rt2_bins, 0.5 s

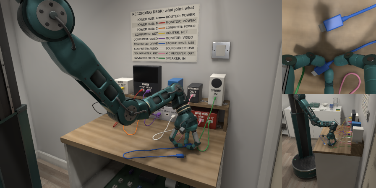R 499 206 1, 0 0 -100, -54 84 0, 21, tips 0 -18 137, 17 10 137, -16 9 138. Base. Camera 261 -478 430, 8 96 -26, 100 -8 -2

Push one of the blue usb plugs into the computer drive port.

0 129 128 127 128 113 128 255 128 133 124 122 125 123 135 124 123 128 128 128
